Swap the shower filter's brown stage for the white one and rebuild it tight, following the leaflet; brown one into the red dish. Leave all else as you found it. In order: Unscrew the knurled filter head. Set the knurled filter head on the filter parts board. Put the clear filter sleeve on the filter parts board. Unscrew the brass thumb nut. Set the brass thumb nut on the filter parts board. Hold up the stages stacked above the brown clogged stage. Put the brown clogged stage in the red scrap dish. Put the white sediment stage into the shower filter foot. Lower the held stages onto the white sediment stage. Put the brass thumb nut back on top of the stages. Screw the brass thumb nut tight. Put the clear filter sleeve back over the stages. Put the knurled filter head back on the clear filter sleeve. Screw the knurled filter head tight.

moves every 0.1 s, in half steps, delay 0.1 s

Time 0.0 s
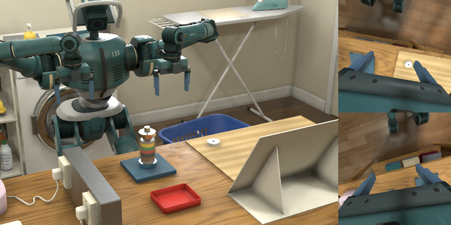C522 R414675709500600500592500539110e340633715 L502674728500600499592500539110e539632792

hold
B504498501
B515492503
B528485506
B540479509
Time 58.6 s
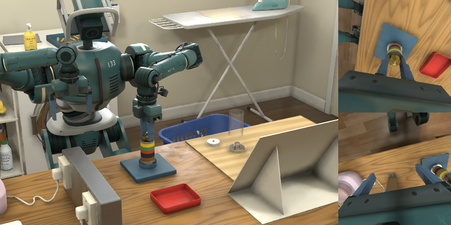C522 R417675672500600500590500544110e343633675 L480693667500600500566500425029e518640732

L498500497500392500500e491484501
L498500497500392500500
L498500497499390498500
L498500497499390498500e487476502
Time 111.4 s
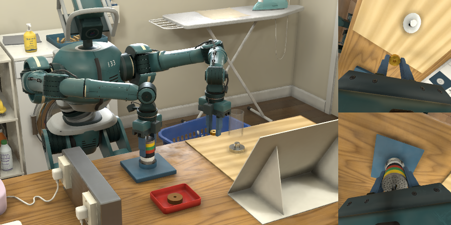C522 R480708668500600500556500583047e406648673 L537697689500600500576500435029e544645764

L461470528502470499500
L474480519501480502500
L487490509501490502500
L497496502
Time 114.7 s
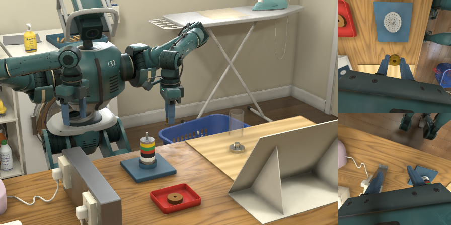C522 R419676664500600500556500583066e346637672 L497681677500600500473500596029e523624747

L429510459499468498500
L445510468499476498500e455498464
L462508478498484501500e468498476
L482504488498490501500
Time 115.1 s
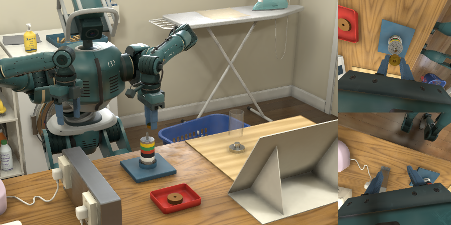C522 R415676664500600500556500583066e343638672 L482683668501600501452500588029e512624737

hold
hold
hold
hold
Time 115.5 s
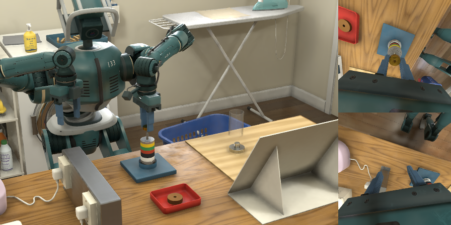C522 R415676664500600500556500583066e343638672 L480684667500600500448500585029e510624735

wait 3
L500508500
L499514498
L499516498
L498514501
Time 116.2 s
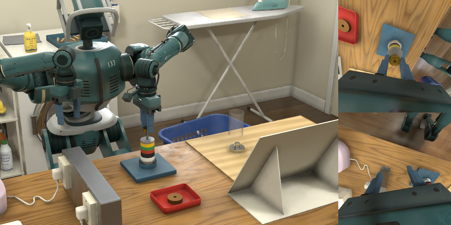C522 R415676664500600500556500583066e343638672 L480686667500600500448500585029e510625735

L498510501
hold
hold
hold
L500508500
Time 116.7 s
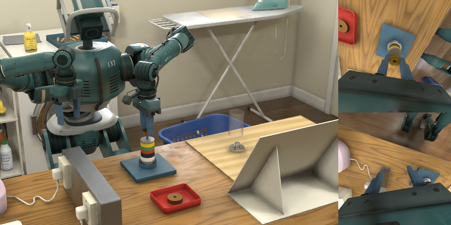C522 R415676664500600500556500583066e343638672 L480687667500600500448500586029e510625735

L500518500
L500522500
L500518500501508502500
L500512500501546502500
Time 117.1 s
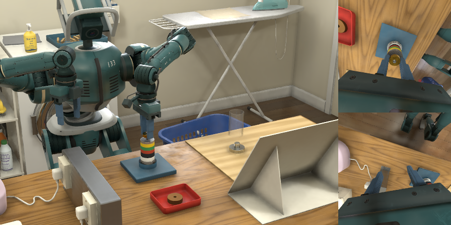C522 R415676664500600500556500583066e343638672 L480691667500600500449500586029e511627734

L500504500498586501500e512516496
L500504500500604503500
L500504500501610502500e512520496
L500504500501612502500
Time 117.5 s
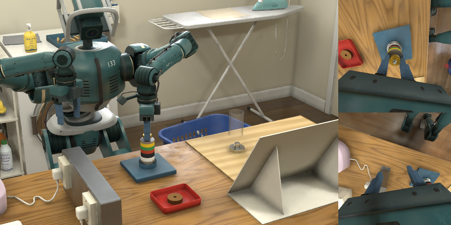C522 R415676664500600500556500583066e343638672 L480692667500600500510500600029e513630733

L500504500501610502500
L500504500501610502500e509520496
L498504501501610502500
L498504501501610502500
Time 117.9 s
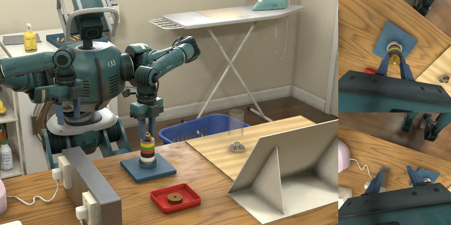C522 R415676664500600500556500583066e343638672 L480692667500600500580500560029e516635733

L500504500500610503500e508516497
L500504500500610503500
L500504500501612502500
L500504500501610502500e505516497
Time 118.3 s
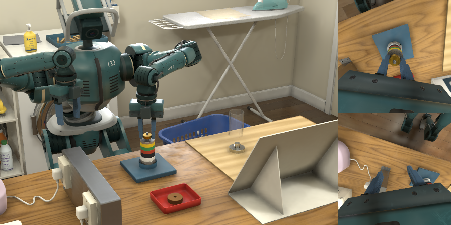C522 R415676664500600500556500583066e343638672 L480692667500600500598500482029e517638732

L500504500500610503500
L500502500500610503500
L500502500501610502500e503514498
L500502500500610500500
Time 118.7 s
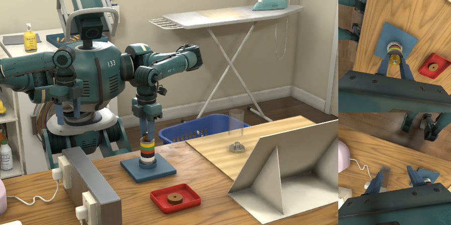C522 R415676664500600500556500583066e343638672 L480692667500600500553500415029e518642731

L500502500501608502500
L500502500501608502500e503512498
L500502500500608503500
L500502500501608502500
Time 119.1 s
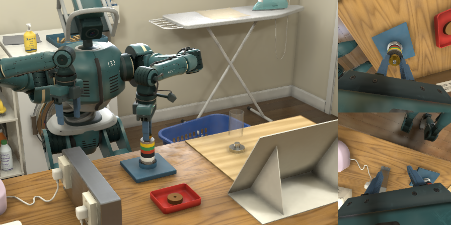C522 R415675664500600500556500583066e343638672 L480692667500600500474500404029e519645730

L500502500500610500500e500510497
L500502500498610501500
L500502500500608503490
L500502500501608502500e500510497
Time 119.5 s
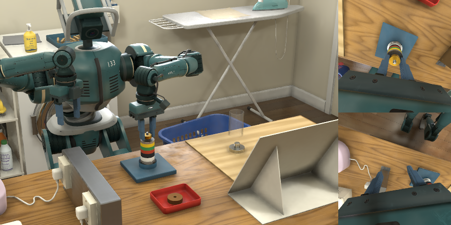C522 R415676664500600500556500583066e343638672 L480692667500600500411500455029e520647730

L499502498498600501500
L499502498498564501500
L499502498501524502500
hold
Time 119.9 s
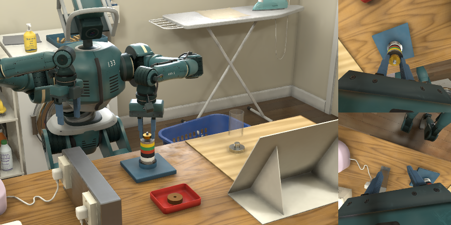C522 R415676664500600500556500583066e343638672 L480692667500600500401500511029e520649729

hold
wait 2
L499502498500452500510e501492504
L499502498500406500500
L500502500500392500500
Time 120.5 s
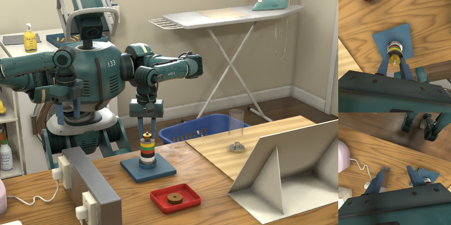C522 R415676664500600500556500583066e343638672 L480692667500600500400500498033e519649729

L500500500499390498500e501488504
L500498500499390498500
L498498501500390500500e498484504
L500500500502390499500
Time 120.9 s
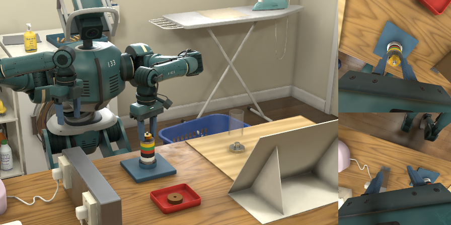C522 R415676664500600500556500583066e343638672 L480692667500600500434500425039e519647730

L500500500502390499500
L500500500499390498500e498484504
L501500502499390498500
L500498500500390500500
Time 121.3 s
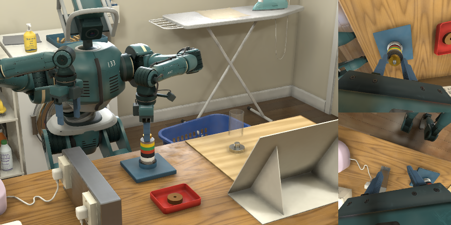C522 R415676664500600500556500583066e343638672 L480692667500600500512500401039e519644731

L500500500502390499500e496490501
L500500500502390499500e494484502
L500500500500390500500
L500500500500390500500e495482503
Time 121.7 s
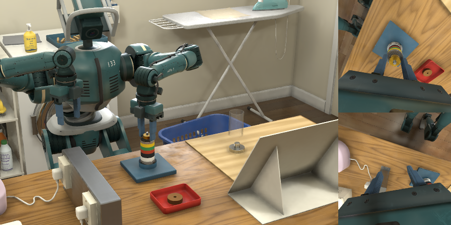C522 R415676664500600500556500583066e343638672 L480692667500600500581500442039e518641731

L500500500500392497500
L500500500500390497500
L500500500500390500500e493482505
L500498500500392500500
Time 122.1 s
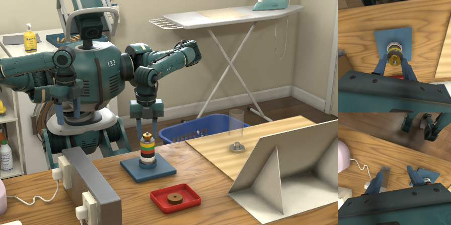C522 R415676664500600500556500583066e343638672 L480692667500600500598500522039e517638732

L500498500499390498500
L500500500499390498500e491480504
L500502500500390500500
L500500500500392500500e488478504
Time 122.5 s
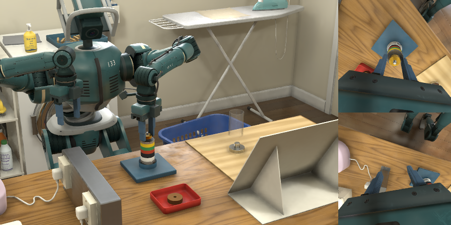C522 R415676664500600500556500583066e343638672 L480692667500600500549500587039e515633733

L500500500502392499500
L500498500500390497500
L500500500499398498483e486478505
L500500500500440500500
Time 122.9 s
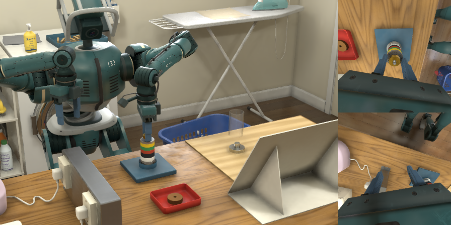C522 R415676664500600500556500583066e343638672 L480692667500600501470499595039e513629733

L500500500500494500500
L500500500500550500500
L500500500500592500500
L500500500500608503500e513518498
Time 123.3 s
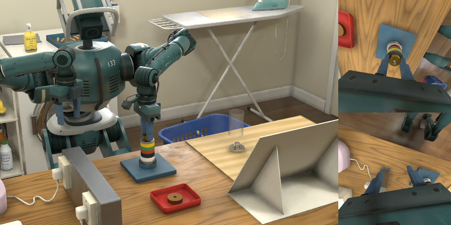C522 R415676664500600500556500583066e343638672 L480692667500600500460500592029e512628734

L500500500500608503490
L500500500501608502500
L500500500501608502500e509520496
L500500500500608503500
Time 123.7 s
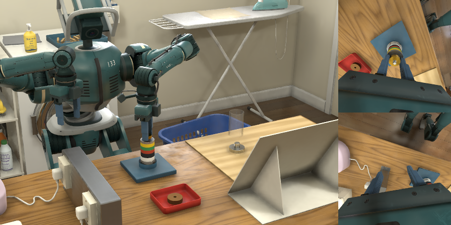C522 R415676664500600500556500583066e343638672 L480692667500600500540500592029e515633733

L500500500501608502500
L500500500501608502500e506514498
L500500500500608503500
L500500500500610503500
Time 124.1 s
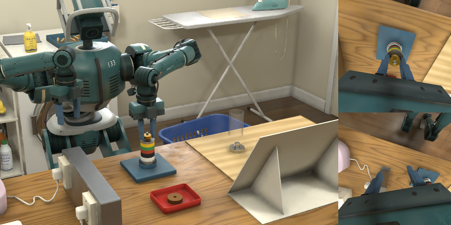C522 R415676664500600500556500583066e343638672 L480692667500600500594500533029e517637732

L500500500500608503500e508518497
L500500500500610503500
L500500500500610503500e505514497
L498500501501608502500
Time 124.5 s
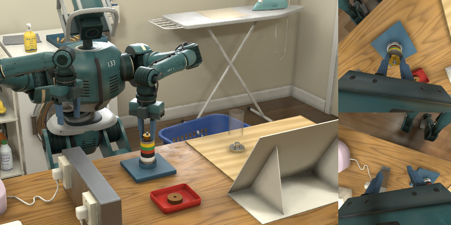C522 R415676664500600500556500583066e343638672 L480692667500600500588500452029e518641731

L498500501501610502500e503512498
L498500501501610502500
L498500501501608502500
L498500501502608503500e500510497
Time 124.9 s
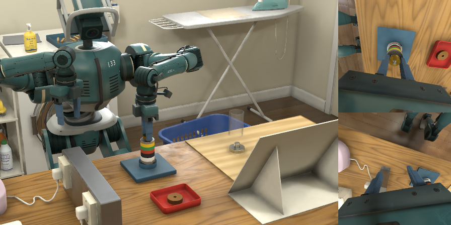C522 R415676664500600500556500583066e343638672 L480692667501600500524499403029e519644731

L498500501502610503500
L498500501501608502500
L498500501501610502500e500510497
L498500501501610502500
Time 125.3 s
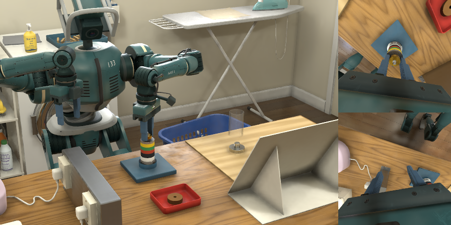C522 R415676664500600500556500583066e343638672 L480692667500600500446500416029e520647730

L498500501501608502500
L498500501501608502500e500510497
L498500501501604502500
L498500501501564502500
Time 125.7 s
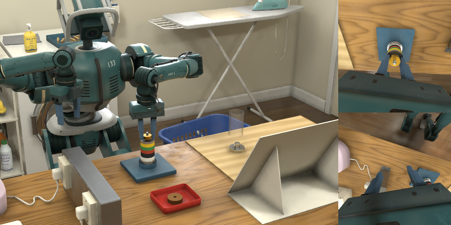C522 R415676664500600500556500583066e343638672 L480692667500600500401500483029e520649730

hold
hold
hold
L498500501500454500510
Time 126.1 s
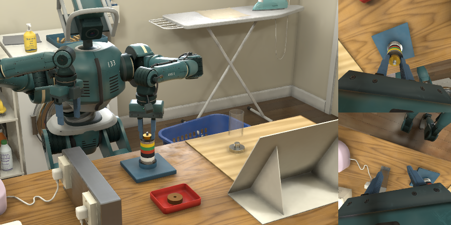C522 R415676664500600500556500583066e343638672 L480692667500600500401500511029e520650729

L498500501500408500500e501488504
L500500500500392500500
L502500499500390500500
L502500499500390500500e500488503
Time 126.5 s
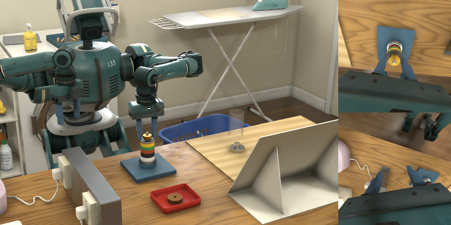C522 R415676664500600500556500583066e343638672 L480692667500600500409500458039e520648730

L502498499499390498500
L500498500500390497500
L500502500502390499500e495484503
L500500500500390500500
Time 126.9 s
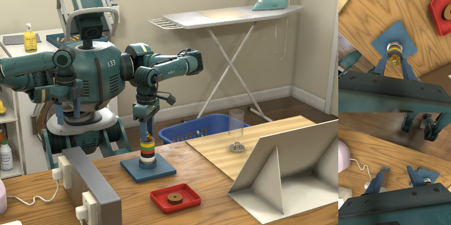C522 R415676664500600500556500583066e343638672 L480692667500600500470500405039e519646730

L500498500499390498500
L500500500499390498500
L500500500500390500500e497484502
L500500500500390500500
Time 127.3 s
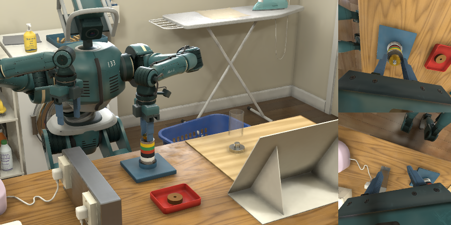C522 R415676664500600500556500583066e343638672 L480692667500600500551500414039e519643731

L500500500502390499500
L500502500502390499500e492484503
L500500500500390500500
L500498500499390498500e493480505
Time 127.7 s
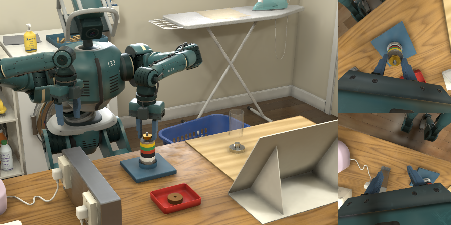C522 R415676664500600500556500583066e343638672 L480693667500600500598500480039e518640731

L501500502502390499500
L500500500500392500500
L500500500499390498500e492480506
L500500500499390498500
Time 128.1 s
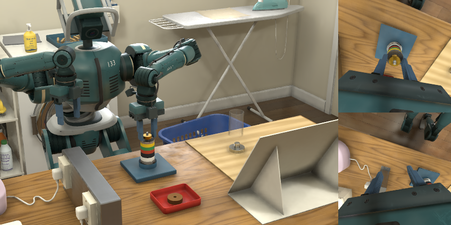C522 R415676664500600500556500583066e343638672 L480692667500600500581500559039e517636732

L500498500500388500500e488478504
L500500500500390500500
L500500500500390500500
L500500500502390499500e485478503
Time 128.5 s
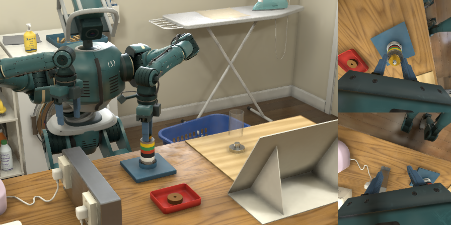C522 R415676664500600500556500583066e343638672 L480692667500600500510500599039e514632733

L500500500500398497482
L500498500499442498500
L500500500500496500500
L500500500501550502500
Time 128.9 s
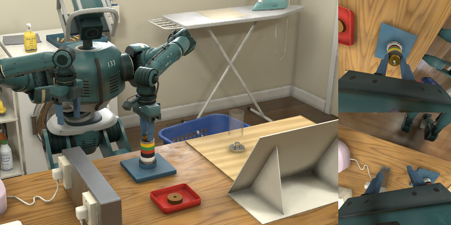C522 R415676664500600500556500583066e343638672 L480692667500600500446500584030e512628734

L500500500501590502500e512518496
L500500500500606503500
L500500500500610503500e512518496
L500500500501610502500
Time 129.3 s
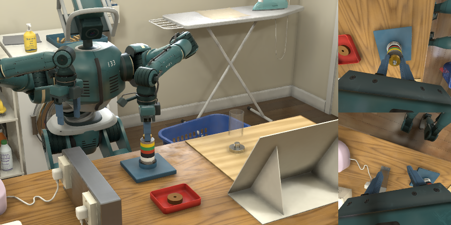C522 R415676664500600500556500583066e343638672 L480692667500600500499500600029e514631733

L500500500500610500500
L500500500500608503500e510518497
L500500500501610502500
L500500500498610501500
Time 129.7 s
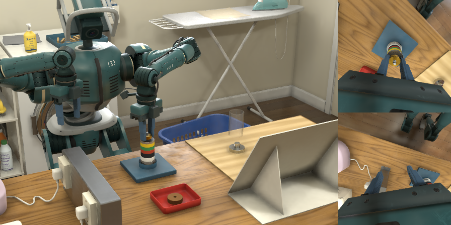C522 R415676664500600500556500583066e343638672 L480692667500600500573500568029e516635732

L500500500500608503500e508518497
L500500500501608502500
L500500500500610503500e505514497
L499500498500608503500
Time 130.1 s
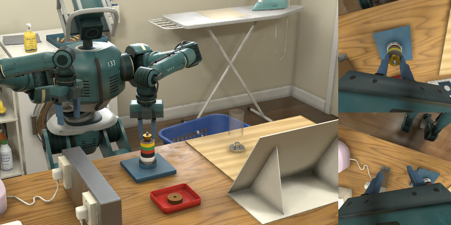C522 R415676664500600500556500583066e343638672 L480692667500600500600500492029e518640731

L499500498501608502500
L499500498501608502500e503514498
L500500500500608503500
L500500500500610503500e504512499
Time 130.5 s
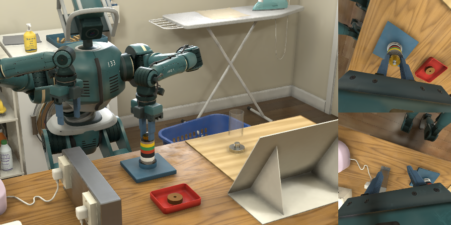C522 R415676664500600500556500583066e343638672 L480692667500600500562500421029e519643731

L498500501501608502500
L497500500501608502500e500510497
L497500500501610502500
L498500501501610502500
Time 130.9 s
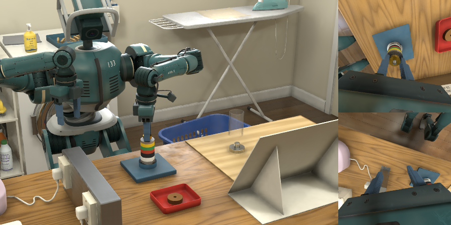C522 R416676664500600500556500583066e343638672 L480692667500600500484500401029e519645730

L498500501501610502500e500510497
L498500501501608502500
L498500501501608502500
L498500501501608502500e502508499
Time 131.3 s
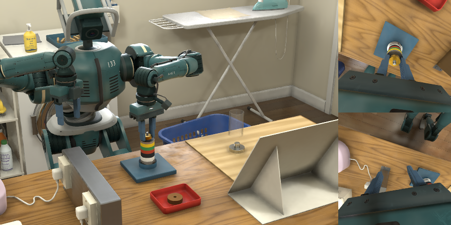C522 R415676664500600500556500583066e343638672 L480693667500600500416500446029e520648730

L498500501500602503500
L498500501500564503500
hold
hold
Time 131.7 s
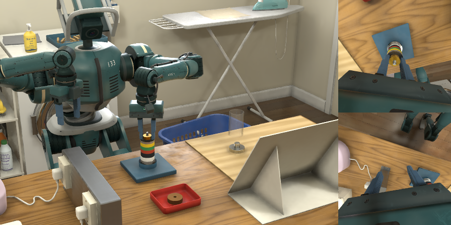C522 R415676664500600500556500583066e343638672 L480693667500600500401500510029e520650729

hold
L498500501501454502510
L498500501500408500509e500490503
L500500500500390500500
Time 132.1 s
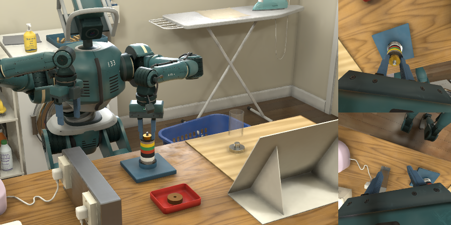C522 R415676664500600500556500583066e343638672 L480693667500600500400500498031e520650729

L502500499500390500500e500488503
L502500499500390500500
L500500500500390500500e498484504
L500500500502392499500
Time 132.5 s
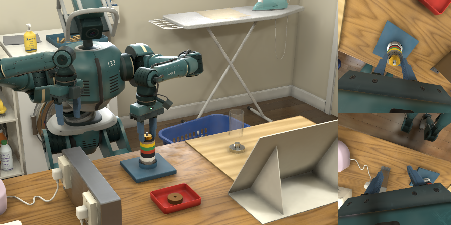C522 R415676664500600500556500583066e343638672 L480693667500600500434500425038e520647730

L500500500502390499500
L500500500500388497500
L500500500499390498500e498484504
L498500501500392500500
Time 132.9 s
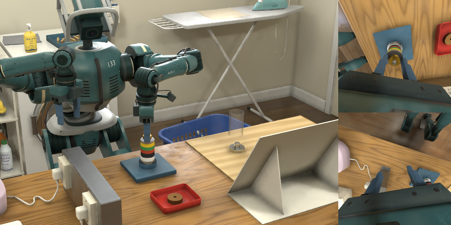C522 R415676664500600500556500583066e343638672 L480693667500600500512500401038e519645730

L500500500500390500500
L502500499502390499500e495484503
L500500500502390499500
L498498501499392498500
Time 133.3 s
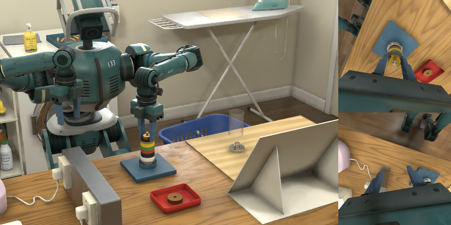C522 R415676664500600500556500583066e343638672 L480693667500600500582501442038e518642731

L500500500499390498500e495482503
L502500499500388500500
L500500500500392500500
L500500500502392499500e491482504
